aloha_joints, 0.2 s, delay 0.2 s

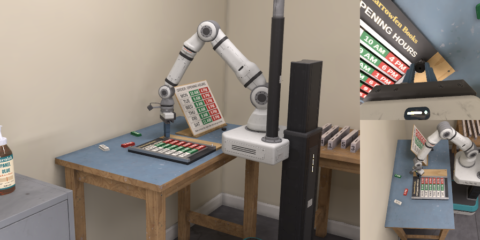R joints -22 37 113 1 29 145, 511 185 43, 0 0 -100, 84 -55 0, 26. Torso joints 545. Base. Camera -1015 1860 669, 63 -74 -24, -76 -65 0
[-0.388, 0.650, 1.979, 0.009, 0.509, 2.528, 0.24, 0.545, 0.000, 0.000, 0.000]

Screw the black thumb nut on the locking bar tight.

[-0.387, 0.648, 1.982, 0.011, 0.506, 2.963, 0.00, 0.545, 0.000, 0.000, 0.000]
